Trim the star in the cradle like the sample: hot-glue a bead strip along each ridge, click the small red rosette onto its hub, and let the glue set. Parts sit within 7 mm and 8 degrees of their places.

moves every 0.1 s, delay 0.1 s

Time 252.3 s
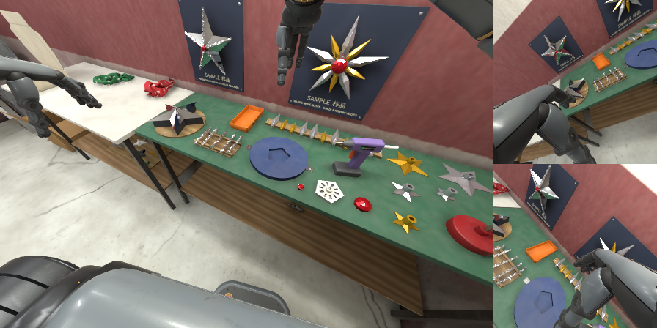C548 R527539365501600500523500597096t517487622i529606624m506607625r482607621e589519290 L405552337500600500476500403096t517513622i529394623m506393625r482393621e378567252

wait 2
R497502500500500502500
R492505500500499506500
R486508500499498510500e504506501
R482510499498498514500e505506500
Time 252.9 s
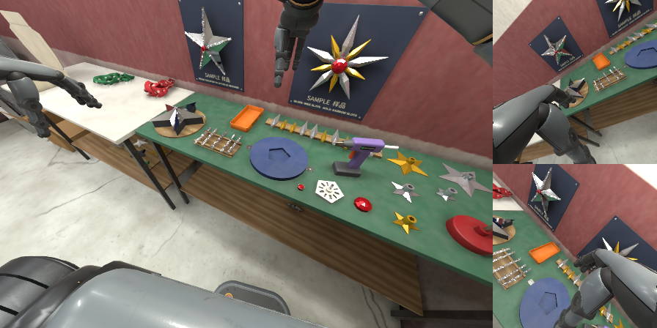C548 R525541365495600500522501597096t517487622i529606624m506607625r482607621e590520291 L405552337500600500476500403096t517513622i529394623m506393625r482393621e378567252

R477511498498499518500e506509501
R472512496497499522500e507512501
R467510494495500526500e508515501
R464508492493501531500e510519501
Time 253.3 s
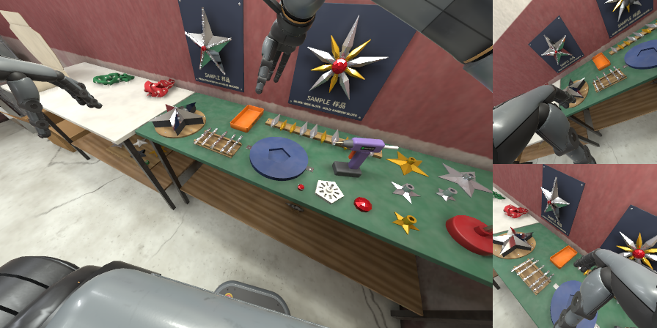C548 R513545364468595496519511598096t517487622i529606623m506607625r482607621e592523291 L405552337500600500476500403096t517513622i529394623m506393625r482393621e378566252

R462502491491503536500e510519501
R463494490488506539500e511521500
R466485489484508543500e511521499
R469474490480510548500e511521498
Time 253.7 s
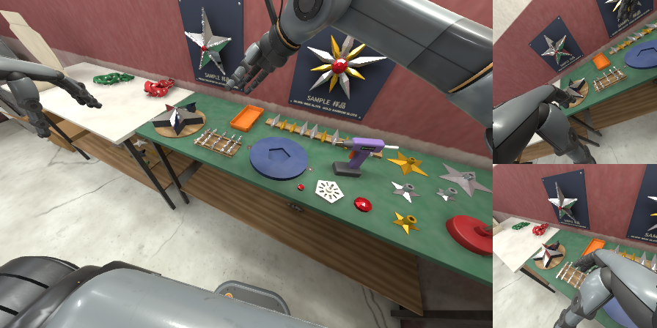C548 R495544360424564487513534593096t517487622i529606623m506607625r482607621e596531291 L405552337500600500476500403096t517513622i529394623m506393625r482393621e378567252

R476462493475513551500e511521497
R485451496469515554500e511520496
R497445501463515556500e510521496
R510444507458515558500e510519495
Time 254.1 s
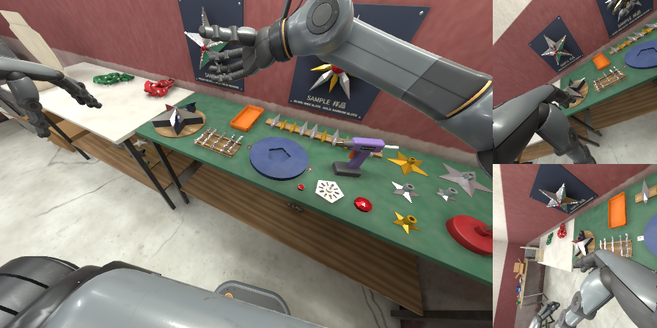C548 R485524358401489495489569571096t517487622i529606623m506607625r482607621e600539290 L405552337500600500476500403096t517513622i529394623m506393625r482393621e378567252

R523449514454514559500e509520495
R535461520451512560500e510521494
R545476526448510560500
R551493530447510560500
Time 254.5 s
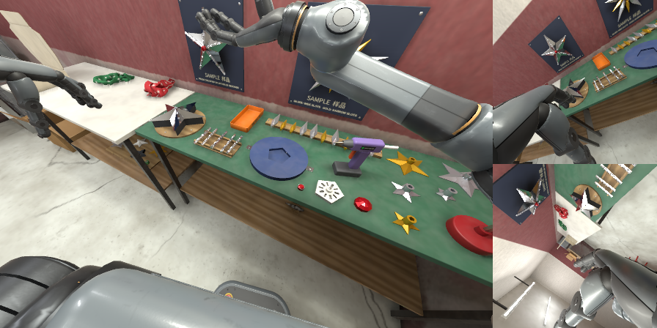C548 R497503366444430544433570526096t517487622i529606623m506607625r482607621e604547288 L405552337500600500476500403096t517513622i529394623m506393625r482393621e378567252

R554509531448510560500
R557524530450512559500e507517493
R562536529453515556500e510510490
R569543526456519552500e511510488
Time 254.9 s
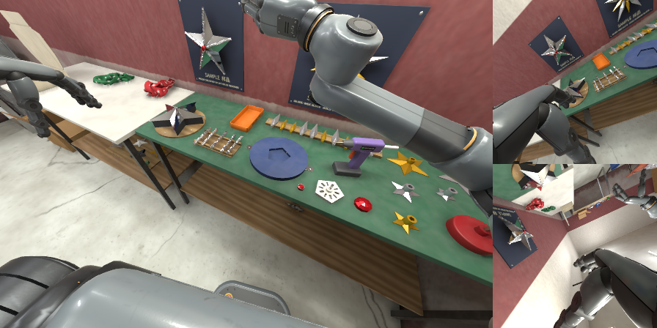C548 R523509381508464593401504510096t517487622i529606623m506607625r482607621e608555285 L405552337500600500476500403096t517513622i529394623m506393625r482393621e378566252

R575547521460523547500e512506487
R577550513464527542500e513504485
R576551504467529537500e512501486
R569550494469529533500e512500485
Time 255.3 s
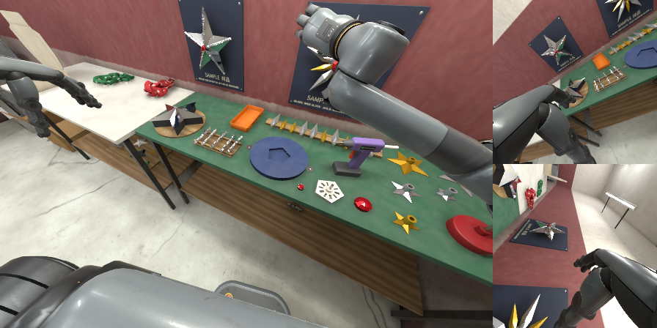C548 R560535388543543579432458560096t517487622i529606623m506607625r482607621e614558277 L405552337500600500476500403096t517513622i529394623m506393625r482393621e378567252

R561547485471528529500e511498486
R551544478474527525500e510497487
R542539474476525521500e508498489
R534533472479522518500e507498490
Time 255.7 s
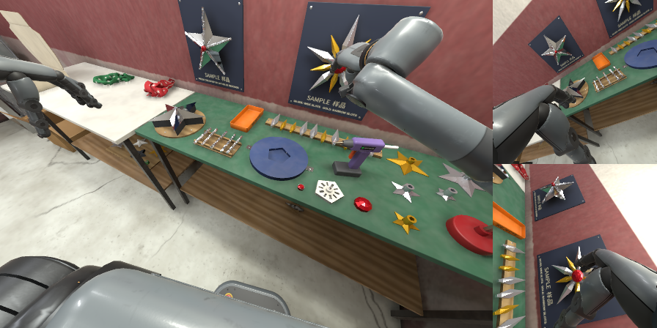C548 R580554380542580542472467590096t517487622i529606623m506607625r482607621e618557273 L405552337500600500476500403096t517513622i529394623m506393625r482393621e378566252

R527527472481519514500e506497491
R522522474484517511500e505498492
R517518477486514509500e504497494
R512513481489511507500e503499495
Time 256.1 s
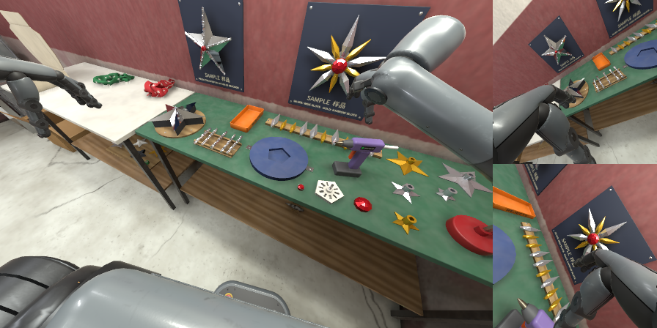C548 R591566367531595509503489599096t517487622i529606623m506607625r482607621e621557268 L405552337500600500476500403096t517513622i529394623m506393625r482393621e378567252

R507508486492508504500
R504504492495505502500
R502502496
hold
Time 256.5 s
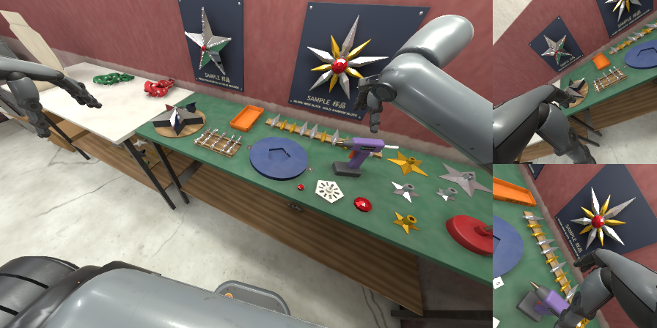C548 R593569362526597496513500599096t517487622i529606623m506607625r482607621e622556267 L405552337500600500476500403096t517513622i529394623m506393625r482393621e378567252

R500500500
hold
Rt500501500i500499500m500499500r500499500
R503506500t500504501i500496501m500495500r500495500
R507514499
R512524499t500507501i499492501m500495500r500495500
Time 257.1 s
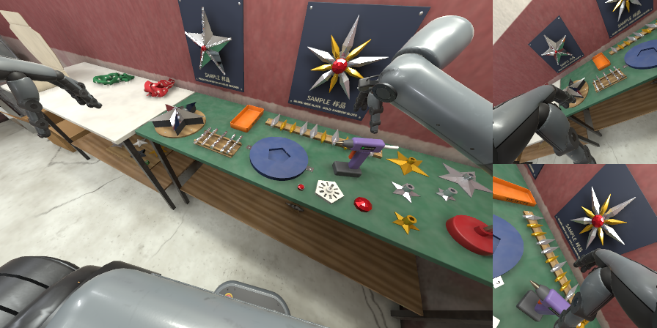C548 R594570362526597497513500599096t517489622i529604624m506606625r482605621e622557266 L405552337500600500476500403096t517513622i529394623m506393625r482393621e378567252

R515530499t500509501m500495500r500495500
R516533498i499494500m500495500r500495500
R515532498t500506500i500496500m500495500r500495500
R511528498t500505500i500496500m500495500r500495500
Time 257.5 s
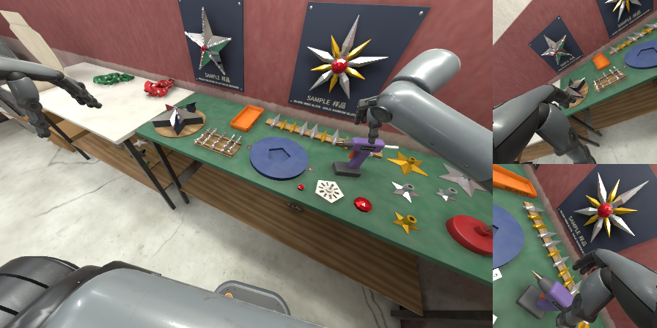C548 R600582361526597496513500599083t517498624i528596625m506599625r483598621e624561261 L405552337500600500476500403096t517513622i529394623m506393625r482393621e378567252

R508524499t500505500i500495500m500495500r500495500
R506520499t500506500i500495500m500495500r500495500
R505517499t500506500i500496500m500495500r500495500
R503511500i500495500m500495500r500495500
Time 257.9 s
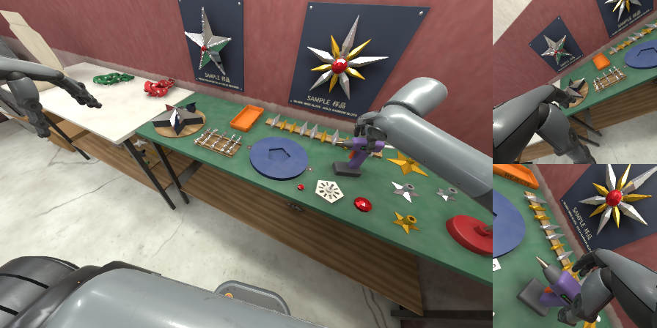C548 R604593361526597496513500599072t517504624i528591625m506593625r483593621e625565257 L405552337500600500476500403096t517513622i529394623m506393625r482393621e378567252

R501504500t499505500i500495500m500495500r500495500
Rt499504500i500495500m500495500r500495500
Rt500504500i500495500m500495500r500495500
Rt500504500i500495500m500495500r500495500
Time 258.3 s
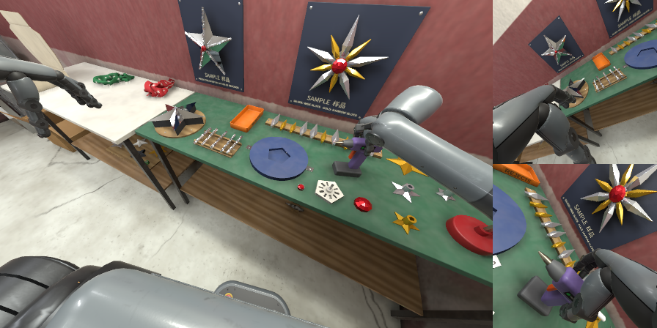C548 R604596360526597496513500599060t517509624i527585625m506587625r484587621e625566256 L405552337500600500476500403096t517513622i529394623m506393625r482393621e378567252

Rt500504500i500495500m500495500r500495500
Rt500504500i500495500m500495500r500495500
Rt500504500i500495500m500495500r500495500
Rt500504500i500495500m500495500r500495500
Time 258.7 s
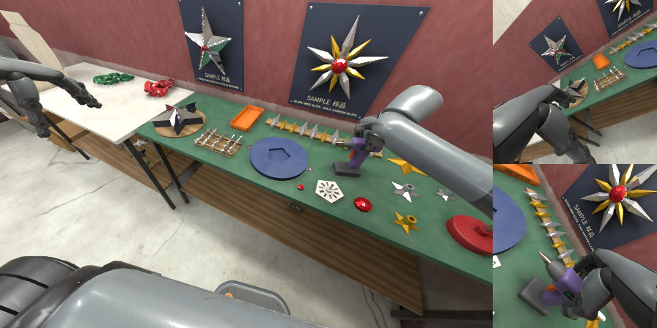C548 R604596360526597496513500599050t517514624i526579625m506581625r484581621e625566256 L405552337500600500476500403096t517513622i529394623m506393625r482393621e378567252

Ri500495500m500495500r500495500
Rt500504500i500495500m500495500r500495500
Rt500504500i499495500m500495500r500495500
Rt500504500i499495500m500495500r500495500
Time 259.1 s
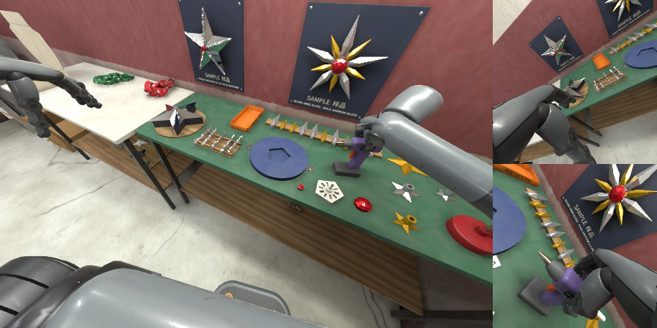C548 R604596360526597496513500599040t517518624i526573625m506575625r485575621e625566256 L405552337500600500476500403096t517513622i529394623m506393625r482393621e378567252

Rt500504500i499495500m500495500r500495500
Rt500504500i499494500m500495500r500495500
Rt500499500i500499500m500495500r500495500
Rt500503499i500497499m500499499r500499500
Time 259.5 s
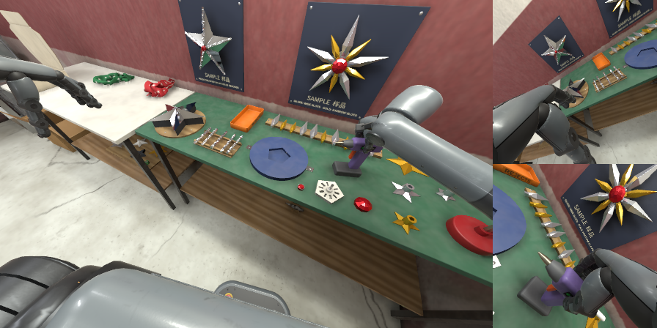C548 R604595360526597497513500599031t517521624i525568625m506569625r485569621e625566256 L405552337500600500476500403096t517513622i529394623m506393625r482393621e378567252

Rt502526493i499485496m500494498r500497499
Rt505546480i498474490m500489495r500494498
Rt508554471i497468486m500484494r501492497
Ri497468485
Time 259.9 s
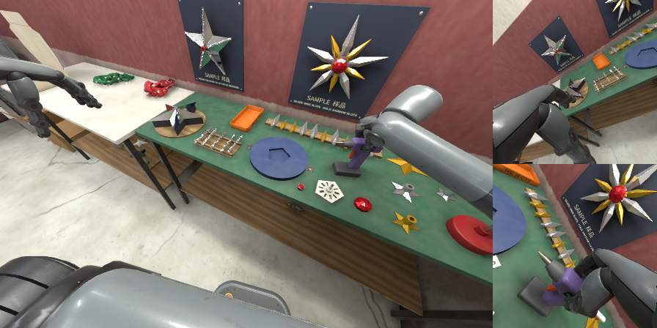C548 R604596360526597496513500599028t516523623i525567625m506568624r486568621e625566256 L405552337500600500476500403096t517513622i529394623m506393625r482393621e378567252

Ri497467484m500483493
Rt508552471
hold
hold
hold
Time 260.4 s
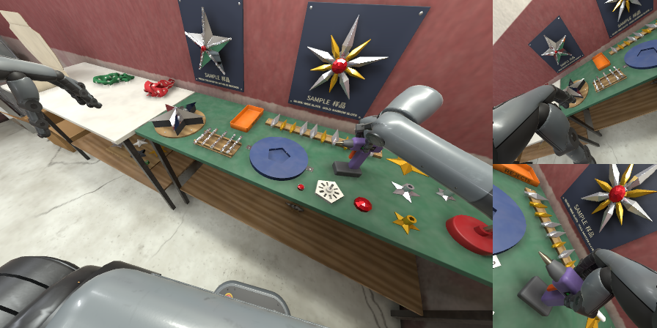C548 R604596360526597496513500599027t516524623i525567625m506568624r486568621e625566256 L405552337500600500476500403096t517513622i529394623m506393625r482393621e378567252

Le502509509
Le504517517
R500500500500501500500e501496500 Le506519521
Le507519522
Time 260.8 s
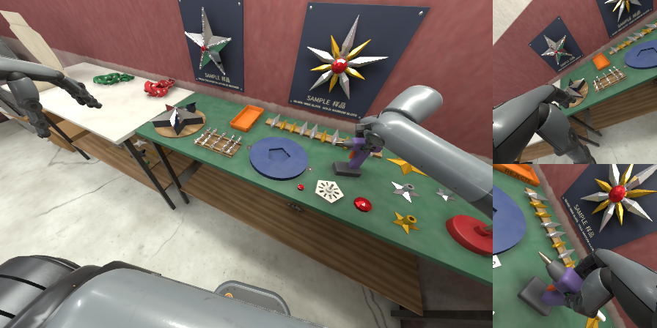C548 R604596360526597496513500599027t516524623i525567625m506568624r486568621e625566256 L405552337500600501476500403096t517513622i529394623m506393625r482393621e379570256

Le508518523
L501501500e508515521
R499494500 L505501503500500499500e507513517
R499482500 L514502510502499497500e505508512
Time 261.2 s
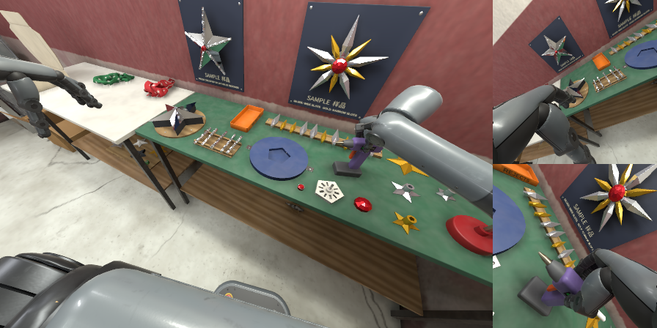C548 R604596360526597496514500599027t516524623i525567625m506568624r486568621e625565256 L405552337500600501476501403096t517513622i529394623m506393625r482393621e382578265

R496467501500501501500 L525504517504497495500
R488455502500503504500 L535505523506495493500
R475454505499506507500 L541506527507495491500
R463463508498509510500 L543507530507495491500
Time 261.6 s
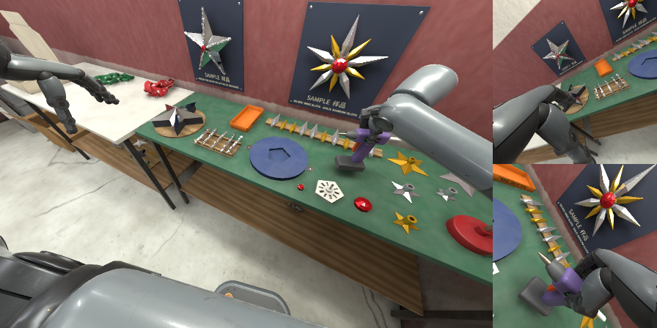C548 R602584361523597496516501599027t516524623i525567625m506568624r486568621e624561260 L415553344506600506480507402096t517513622i529394623m506393625r482393621e383580269

R455474510498511513500 L544508531508495491500
R452480510497513514500 L544508531508495490500
R451482509497513514500 L545507530508494490500
R450483509498512514500e476495529 L545507529508494490500
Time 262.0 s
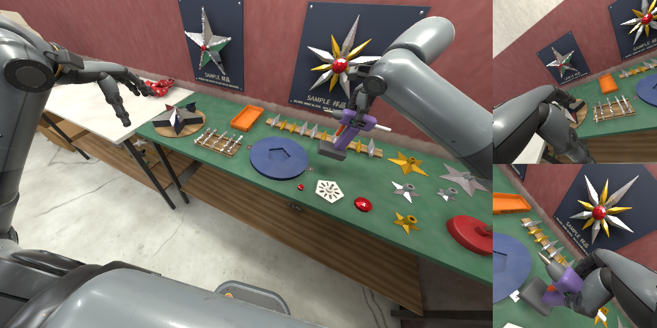C548 R584572364504599490531508595027t516524623i525567625m506568624r486568621e617559274 L435556357518597516489519402096t517513622i529394623m506393625r482393621e385579273

R451484509498512514500e476494526 L545507529508495490500
R453485509498512514500e475493525 L545507530508495490500
R459486508498511512500e481490517 L546508529508494490500
R470489506499508510500e488485512 L548509525509494490500
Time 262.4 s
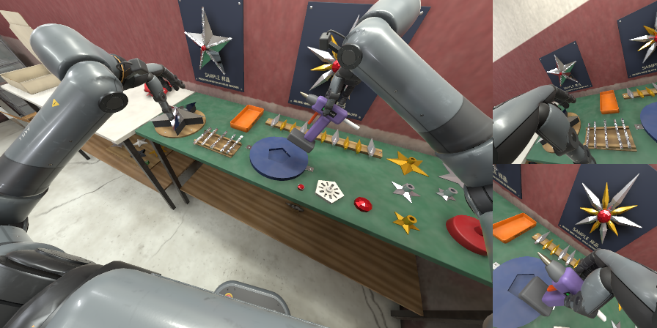C548 R560565369479597488546521586027t516524623i525567625m506568624r486568621e604556288 L457560372531590530502531405096t517513622i529394623m506393625r482393621e387575283

R482493503499505506500t510552470 L550509519510494489500e519514527
R493496501 L552509513510493488500e526523528
L554511507510493487500e531528526
R500499499500500501500 L554512500510492486500e535532522
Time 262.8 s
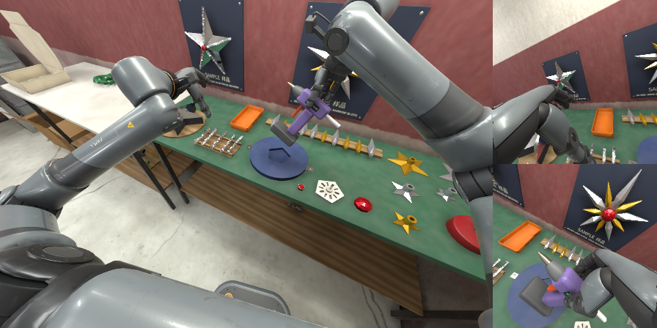C548 R553562371472595489550525583027t517524623i525567625m506568624r486567620e602553290 L475563379539581543515540410096t517513622i529394623m506393625r482393621e394580292

R500499499 L553512492511492486500e538535517
L552511484511492487500e541535513
L550511478511492487500e542533509
L549511474511493487500e543530505
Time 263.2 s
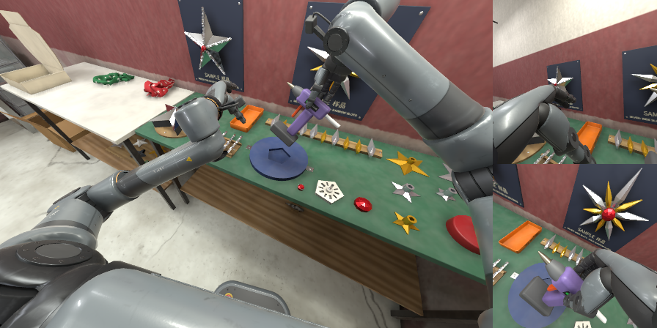C548 R553563370471595489550525583027t518524623i525567625m506567624r486567620e602553289 L501568376549563561536549421096t517513622i529394623m506393625r482393621e414597301

L547511471510493487500e544527501
L546511470510492487500e546524500
L546511470510492488500e547519499
L545511471510493488500e547516498
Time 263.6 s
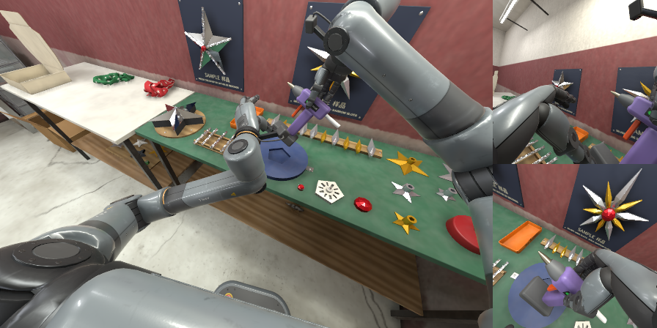C548 R553563370471595489550525583027t518524623i525567625m506567624r486567620e602553289 L519572366551545573552551432096t517513622i529394623m506393625r482393621e429606301

L540509475509494489500e542511497
L530507480506496492500e532507497
L518503487504498495500
L507502494
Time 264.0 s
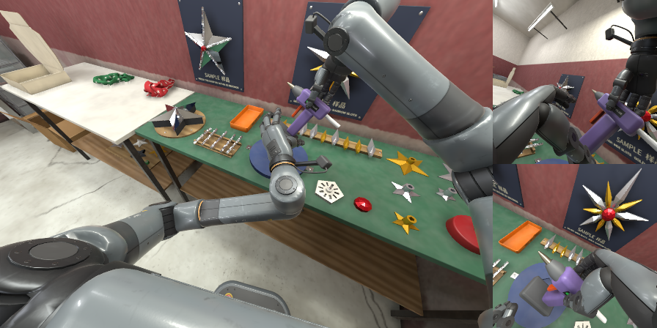C548 R553563370471595489550525583027t518524623i525567625m506567624r486567620e602553289 L536576355550527582566550444096t517513622i529394623m506393625r482393621e447611300

hold
Rt507552471r500494499
hold
L500499500
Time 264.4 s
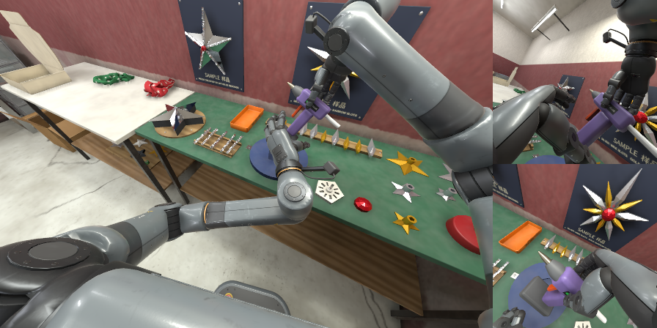C548 R553563370471595489550525583027t517524623i525567625m506567624r486567621e602553289 L538576354550525583567550445096t517513622i529394623m506393625r482393621e449611300

hold
Rr500492498
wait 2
L500499499 B500500501
B500500507
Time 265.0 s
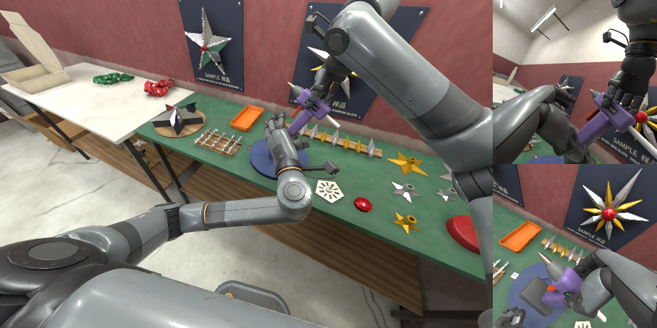C548 R553563370471595489550525583027t516524623i525567625m506568624r486568621e602553289 L538576354550525583567550445096t517513622i529394623m506393625r482393621e449611300

B500500515
L499499500 B500500525
R498499500 B500500533
L498500500 B500500541
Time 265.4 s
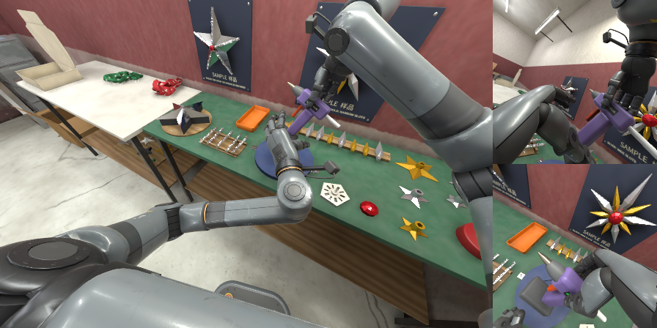C548 R553563371471595489550525583027t516524623i525567625m506568624r486568621e603553288 L538576354550525583567550445096t517513622i529394623m506393625r482393621e450611300

R498498500 L498500500 B500500548
B500500554
L499499500500499500500 B500500560
B500500565
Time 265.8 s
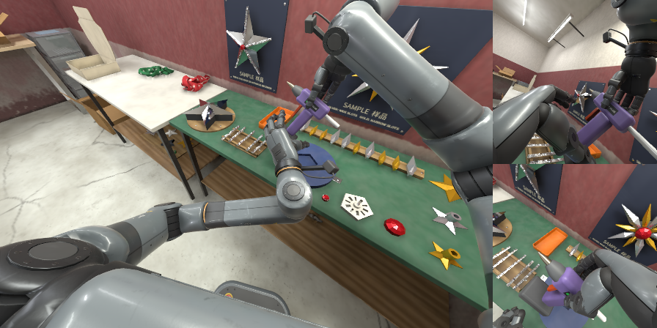C548 R552563371471595489550525583027t516524623i525567625m506568624r486568621e603553287 L538576354550525583567550445096t517513622i529394623m506393625r482393621e450611301

R499499500 L499500499 B500500571
L499500499 B500500575
B500500579
R499498499 B500500582
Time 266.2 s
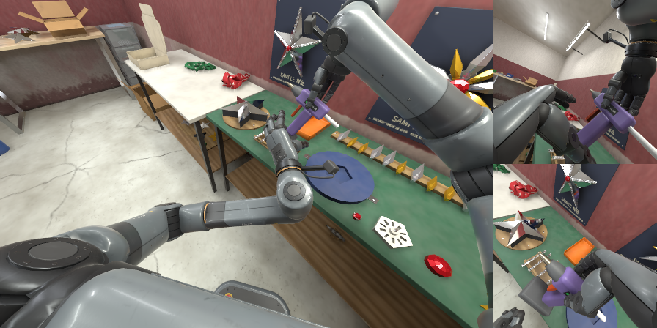C548 R552563371471595488550525583027t516524623i525567625m506568624r486568621e604553287 L537576354549525583567550445096t517513622i529394623m506393625r482393621e451611301

L499499499 B500500584
B500500585
B500500585
B500500585
